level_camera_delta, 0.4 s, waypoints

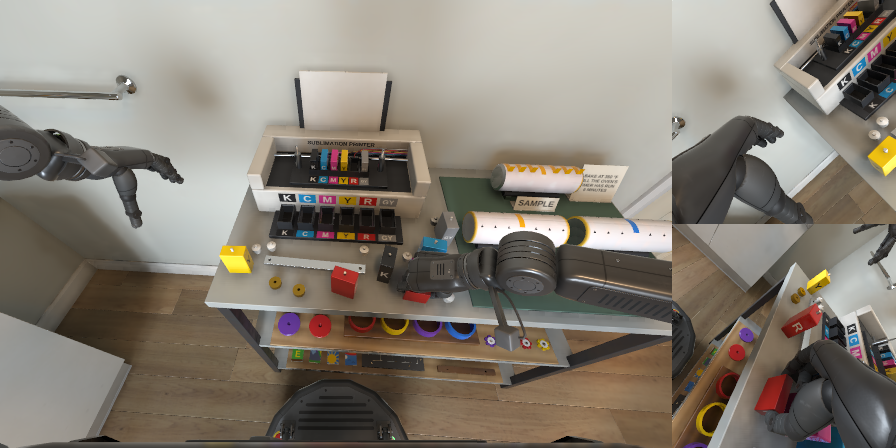R 171 526 240, 4 98 21, -98 0 19, 29, tips 16 16 124, 15 76 125, 6 44 72, -9 40 64, -21 39 57. L -340 371 359, 0 100 0, -25 0 -97, 96, tips 15 12 123, 21 -106 124, 4 -106 125, -13 -107 122, -28 -104 102. Base. Head 0 50. Camera 564, 0 78 62, 100 0 0

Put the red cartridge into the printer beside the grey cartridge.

R501456503500501501486t500518497i502482497m500500495r500500496l501500497 L500500499500498500500 B500500500
